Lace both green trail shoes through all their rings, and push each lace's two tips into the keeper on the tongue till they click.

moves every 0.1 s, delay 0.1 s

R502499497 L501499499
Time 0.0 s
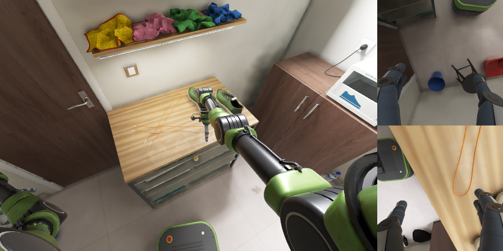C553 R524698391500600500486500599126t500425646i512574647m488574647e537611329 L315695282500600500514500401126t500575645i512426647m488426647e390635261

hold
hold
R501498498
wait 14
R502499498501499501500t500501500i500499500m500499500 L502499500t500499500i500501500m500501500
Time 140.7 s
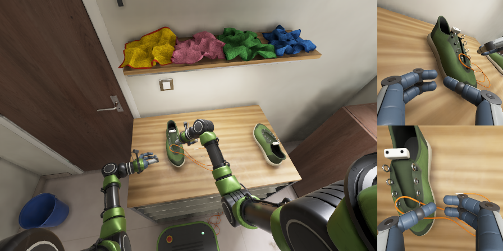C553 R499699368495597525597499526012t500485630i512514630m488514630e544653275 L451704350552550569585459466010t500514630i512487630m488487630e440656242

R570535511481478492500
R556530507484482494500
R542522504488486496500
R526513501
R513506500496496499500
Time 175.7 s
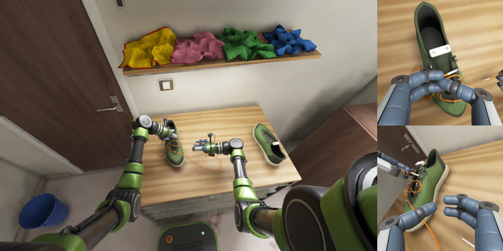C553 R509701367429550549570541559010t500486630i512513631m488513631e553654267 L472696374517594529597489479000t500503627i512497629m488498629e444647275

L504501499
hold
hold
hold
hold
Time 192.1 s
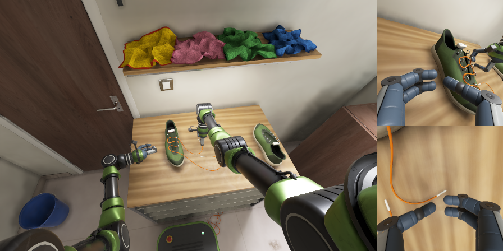C553 R519716385495599512502488599013t500484629i512514630m488514631e539628316 L448700362548549572586458471010t500514630i512487630m488487631e437655249

R506495490492562504500
R506495490493562503500
R506495490495562502500
R506495490495563502500
R505495490496563501500
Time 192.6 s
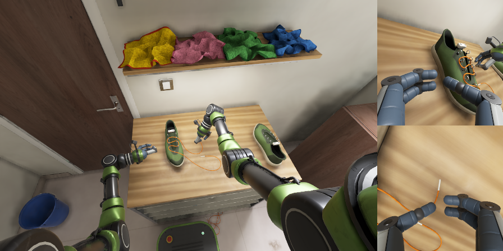C553 R522714382498600505578498563013t500484629i512514630m488514631e546637307 L448700362548549572586458471010t500514630i512487630m488487631e437655249

R505495490497562501500
R504495490497558500500
R503496491498551500500
R502496493499540500500
R502497495500529500500
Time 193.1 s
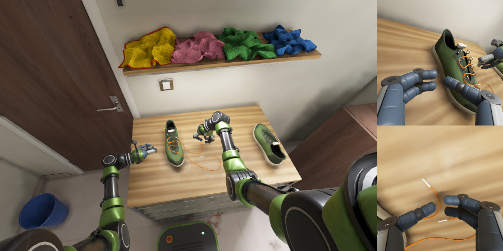C553 R524713379500600501599500485013t500484629i512514630m488514631e549647290 L448700362548549572586458471010t500514630i512487630m488487631e437655250

R501498497500517500500
hold
hold
hold
hold
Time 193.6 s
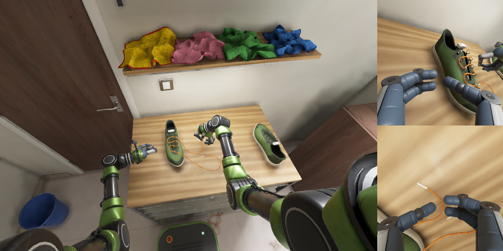C553 R524712378500600500591500460013t500484629i512514630m488514631e549650285 L448700362548549572586458471010t500514630i512487630m488487631e437655250

R498504500500505500500t500502500i500498500m500498500
R496509502500511500500t500502499i500499500m500498499
R493514503500517500500t500505497i500496498m500496498
R491517504500521500500t500502499i500499499m500499499
R490518505501522500500t500504498i500497499m500497499
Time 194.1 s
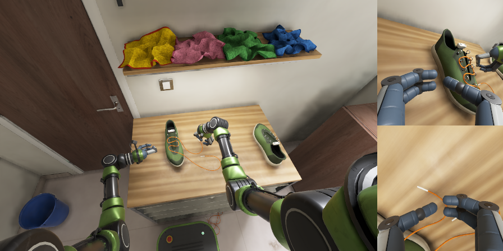C553 R522715379501600500586499448007t500488628i512512629m488512630e548650284 L448700362548549572586458471010t500514630i512487630m488487631e437655250

R491519504501520500500t500499501i500500501m500500501
R493517503501515500500t500502500i500498500m500498500
R496515501t500498502i500501501m500501501
R499513500
R500511499
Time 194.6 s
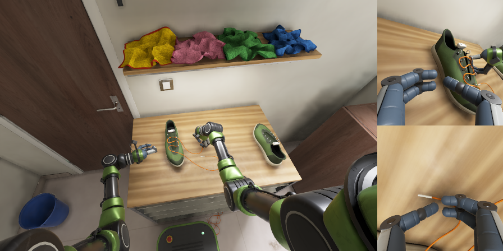C553 R520723380501600500572500431005t500488628i512511630m488511630e546650284 L448700362548549572586458471010t500514630i512487630m488487631e437655250

R500507499500501500500
hold
R500501499
hold
Rt500499501
hold
Rt500504501i500496500m500495500
hold
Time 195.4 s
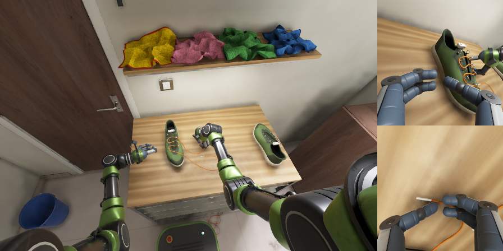C553 R519725381501600500571500430007t500488629i512512630m488511630e546649285 L448700362548549572586458471010t500514630i512487630m488487631e437655250

Rt500504500i500495500m500495500
Rt500504500i500495500m500496500
Rt500500501i500500501m500499500
Rt500503499i500498499m500497499
Rt500507496i500495497m500494497
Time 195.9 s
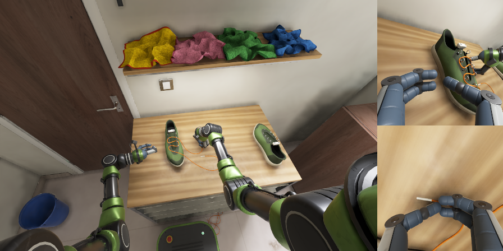C553 R519725381501600500571500430000t500493629i512507631m488505630e546649285 L448700362548549572586458471010t500514630i512487630m488487631e437655250

Rt500511492i500491494m500491494
Rt500511493i500491495m500491495
hold
hold
Rm500492496
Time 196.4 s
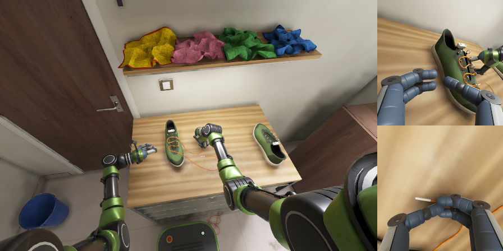C553 R519725380501600500571499430000t500498626i512504629m488502629e546649285 L448700362548549572586458471010t500514630i512487630m488487631e437655250

Ri500492496
Rt500509494
Rm500492495
hold
hold
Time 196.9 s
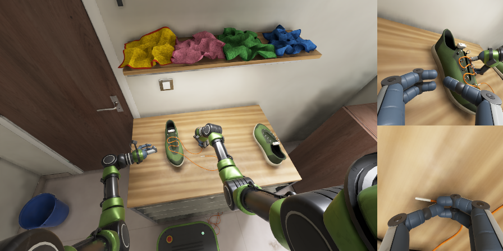C553 R519725381501600500571499430000t500498627i512503629m488502629e546649285 L448700362548549572586458471010t500514630i512487630m488487631e437655250

hold
hold
hold
hold
hold
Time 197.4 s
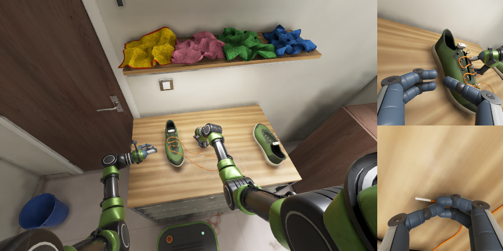C553 R519725381501600500571499430000t500498627i512503629m488502629e546649285 L448700362548549572586458471010t500514630i512487630m488487631e437655250

R501495499
R500489499501499501500
R500479499501496502500
R499468499502491503500
R498452499504484504500
R497438499507477506500
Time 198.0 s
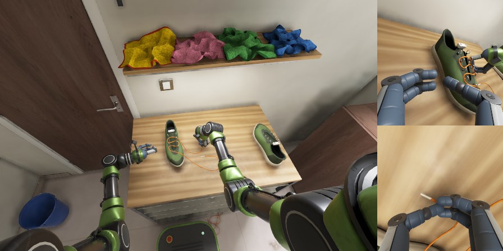C553 R519720380499600501574501433000t500498627i512503629m488502629e547650284 L448700362548549572586458471010t500514630i512487630m488487631e437655250

R495428498509470507500
R492425498511466507500
R484434497514461507500
R475447496516458507500
R465464494518456506500
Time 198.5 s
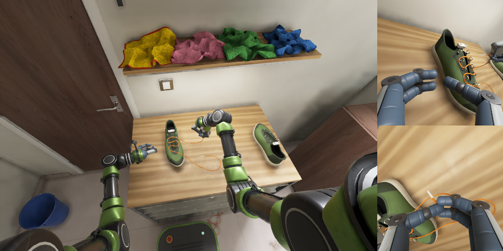C553 R516693381488599512594515468000t500498627i512503629m488502629e549650283 L448700362548549572586458471010t500514630i512487630m488487631e437655250

R458478493520456505500
R453489493522457504500
R451496493522459503500
R449501494519466502500
R451506496515475501500
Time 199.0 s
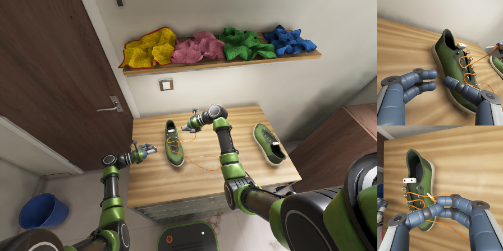C553 R499684379471592526593520532000t500498627i512503629m488502629e546649285 L448700362548549572586458471010t500514630i512487630m488487631e437655250

R456508498509485500500
R463509499505493500500
R476506499
hold
hold
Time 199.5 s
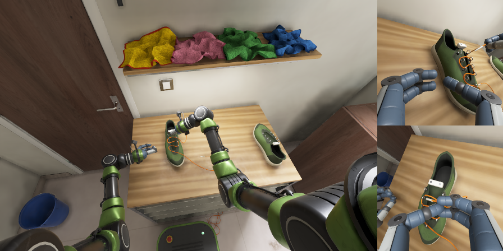C553 R482687378464588531583515555000t500498627i512503629m488502629e541648288 L448700362548549572586458471010t500514630i512487630m488487631e437655250

hold
hold
hold
hold
hold
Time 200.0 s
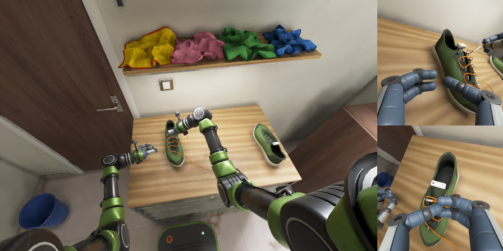C553 R481687378464588531583515554000t500498627i512503629m488502629e541648288 L448700362548549572586458471010t500514630i512487630m488487631e437655250

hold
hold
hold
hold
hold
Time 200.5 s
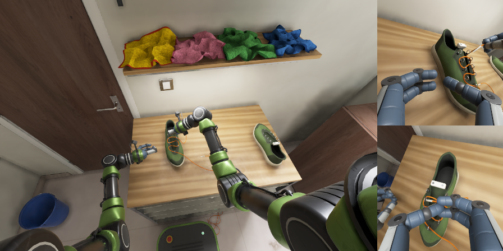C553 R481687378464588531583515554000t500498627i512503629m488502629e541648288 L448700362548549572586458471010t500514630i512487630m488487631e437655250

hold
hold
hold
hold
hold
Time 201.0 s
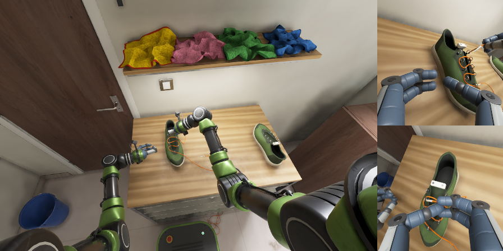C553 R481687378464588531583515554000t500498627i512503629m488502629e541648288 L448700362548549572586458471010t500514630i512487630m488487631e437655250

hold
hold
hold
hold
R498502502500504500500
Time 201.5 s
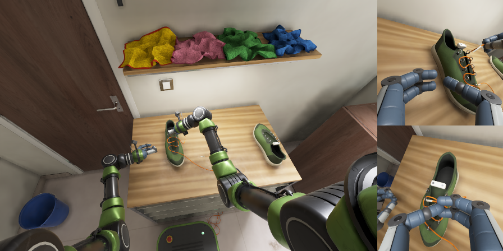C553 R481687378464588531583515554000t500498627i512503629m488502629e541648288 L448700362548549572586458471010t500514630i512487630m488487631e437655250

R496504505500509500500
R495506507500513500500
R495508507500514500500
R495509505500511500500
R495510502500507500500
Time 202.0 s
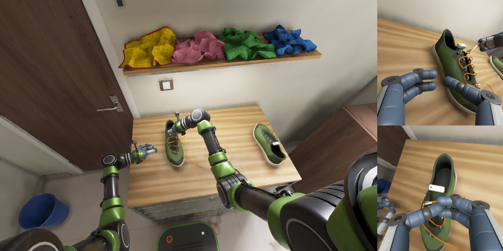C553 R480689381468588535588515545000t500498627i512503629m488502629e540648287 L448700362548549572586458471010t500514630i512487630m488487631e437655250

hold
R498504499501502500500
hold
hold
hold
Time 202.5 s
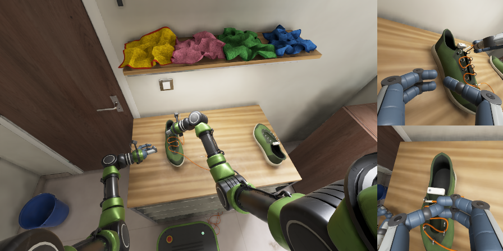C553 R478692381470588537591514539000t500498627i512503629m488502629e540648286 L448700362548549572586458471010t500514630i512487630m488487631e437655250

hold
hold
hold
hold
R500501500
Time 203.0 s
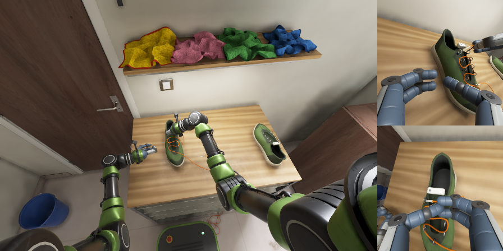C553 R478692382470588538591514539000t500498627i512503629m488502629e540648286 L448700362548549572586458471010t500514630i512487630m488487631e437655250

R498503500
R497504499
R496504498
R496504498
R496503498
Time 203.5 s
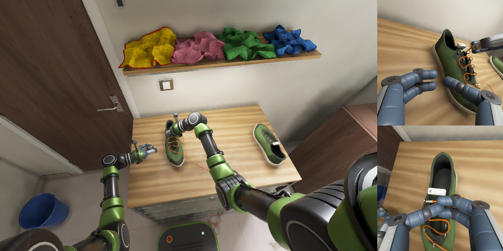C553 R477693382470588538591514539000t500498627i512503629m488502629e540648286 L448700362548549572586458471010t500514630i512487630m488487631e437655250

R497502498
hold
hold
hold
hold
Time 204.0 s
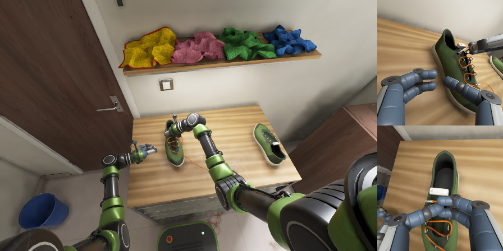C553 R476694381470588538591514539000t500498627i512503629m488502629e539648286 L448700362548549572586458471010t500514630i512487630m488487631e437655250

hold
R499500498500500499500
R499501498500500497500
R498501498500501495500
R498501499500501493500
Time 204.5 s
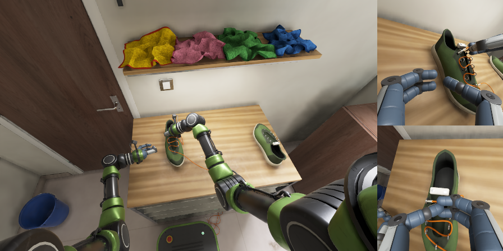C553 R476694381472588537591513538000t500498627i512503629m488502629e539648286 L448700362548549572586458471010t500514630i512487630m488487631e437655250

R499501499500501492500
R499500499500501491500
R499500498500501491500
R498500498500502491500
R498500498500502491500
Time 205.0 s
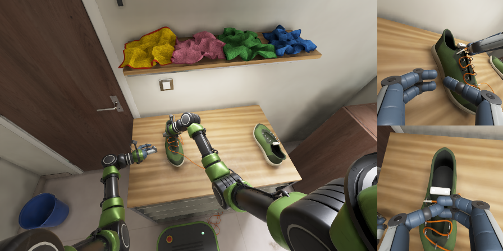C553 R475695381483591538593502537000t500498627i512503629m488502629e536647287 L448700362548549572586458471010t500514630i512487630m488487631e437655250

R498501498500501490500
R498501498500501490500
R497500498500501491500
R496499498500501491500
R495499498500502491500
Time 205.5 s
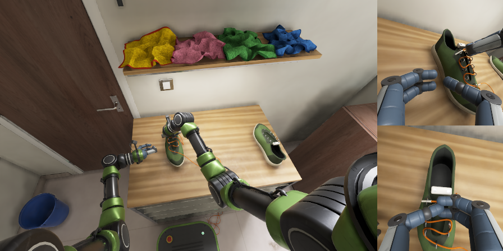C553 R474696381496593538593490535000t500498627i512503629m488502629e533646288 L448700362548549572586458471010t500514630i512487630m488487631e437655250

R495500497500502491500
R495500497500501491500
R497499498500501494500
hold
hold
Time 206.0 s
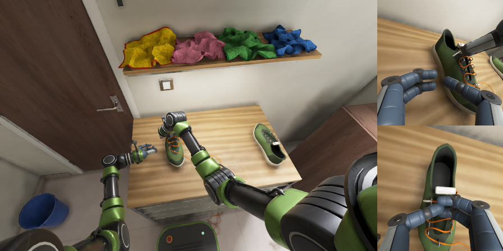C553 R473696380507592538592479534000t500498627i512503629m488502629e529644290 L448700362548549572586458471010t500514630i512487630m488487631e437655250

hold
hold
hold
hold
R501499499
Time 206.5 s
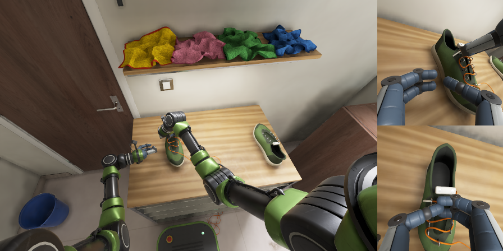C553 R473696380508592537592479533000t500498627i512503629m488502629e529644290 L448700362548549572586458471010t500514630i512487630m488487631e437655250

Rt500505496i500495497m500496497
R502498498t500497500i500502500m500503500
R503497498t500492502i500506501m500508501
R503494498t500491503i500507502m500507501
R503491498t500494502 L502499500499500500500
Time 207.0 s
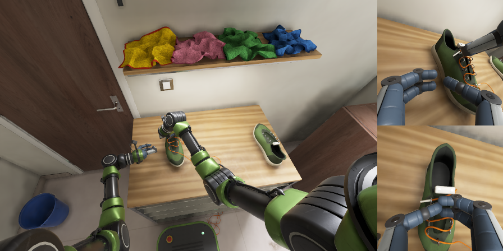C553 R473695380507592537592479533000t500493628i512506630m488506630e529644290 L448700362548549572586458471010t500514630i512487630m488487631e437655250

R504488498 L505497505495503499500
R506486499i500501500 L509495511491506496500
R514486502 L515492520485510493500
R523487505 L519491527479513490500
R528489507 L523489531476515488500
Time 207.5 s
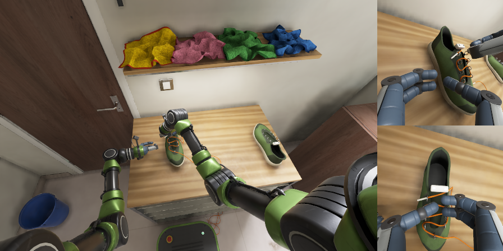C553 R476691380507592538592479533004t500489629i512510631m488510630e530644290 L451699366556554563582451470010t500514630i512487630m488487631e435653256

R527490507 L525489531476516488500
R520493505 L527493524482512491500
L527497516489508494500
L520500507
hold
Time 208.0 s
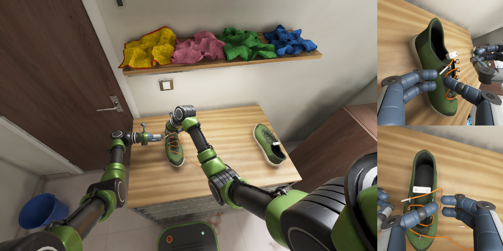C553 R484688382507592537592479533004t500489629i512510631m488510630e533645289 L462697375572559537569433472010t500514630i512487630m488487631e430642281

hold
hold
hold
hold
hold
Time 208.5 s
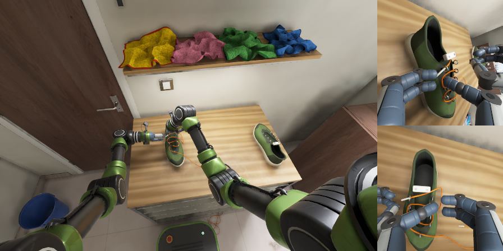C553 R484688382508592537592479533004t500489629i512510631m488510630e533645290 L463697376573559536568432472010t500514630i512487630m488487631e430641284

R511498495t500497500i500503500m500504500 L498495498496501505500
R524497490 L496490497492502511500
R538497485m500503500 L496488498488503518500
R547496482 L498489499485504522500
R547496482 L502494501485505522500
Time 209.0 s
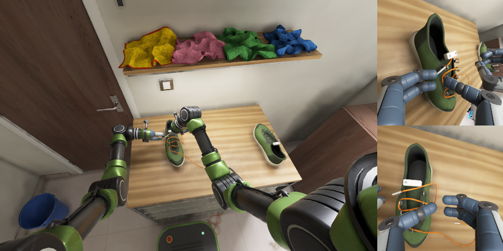C553 R492687379507592537592479533010t500486629i512513631m488513631e537647287 L462695376565570528576439476010t500514630i512487630m488487631e432642283

R542497484 L504498502487504519500
R528498489 L504500501491503512500
hold
hold
L500499499500500501500
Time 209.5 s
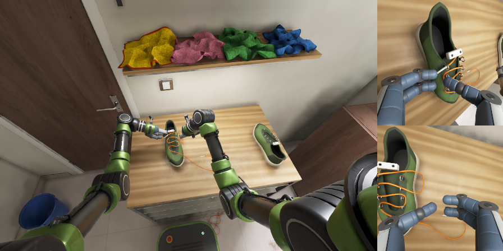C553 R504686375507592538592479533010t500486629i512513631m488513631e542651279 L462695376550585514586452480010t500514630i512487630m488487631e433639287

L500499499
hold
L502502499499500501500
L505508499498500503500
L507511499497499505500
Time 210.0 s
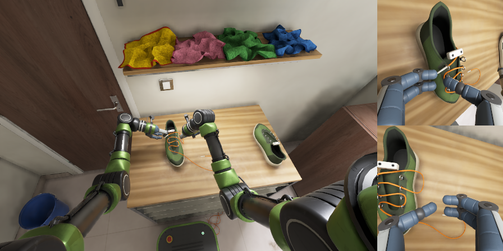C553 R504686374507592537592479533010t500486629i512513631m488513631e543651279 L462695376550586514586453481010t500514630i512487630m488487631e434639288

L507512499497499505500
L506510500
L504508500
L502505500
L501503499
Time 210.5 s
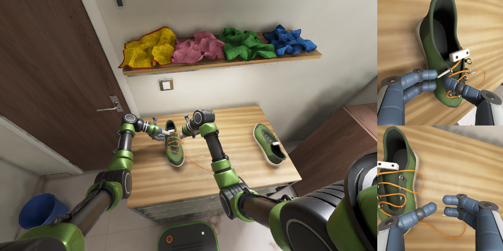C553 R504686374507592537592479533010t500486629i512513631m488513631e543651279 L465700376545588512589457483010t500514630i512487630m488487631e435638289

hold
hold
hold
Lt500495500i500505500m500505500
hold
Lt500495500i500505500m500505500
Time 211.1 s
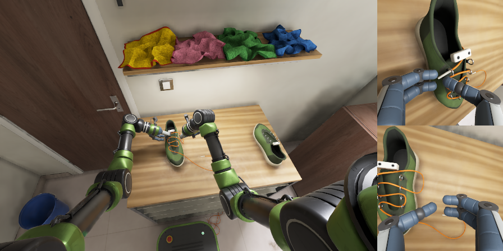C553 R504686374507592537592479533010t500486629i512513631m488513631e543651279 L465700376545588512589457483006t500512630i512489631m488489631e435638289

Lt500495500i500505500m500505500
Lt500496500i500505500m500505500
Lt500497498i500502499m500502499
Lt500494496i500505497m500505497
Lt500491494i500507496m500507496
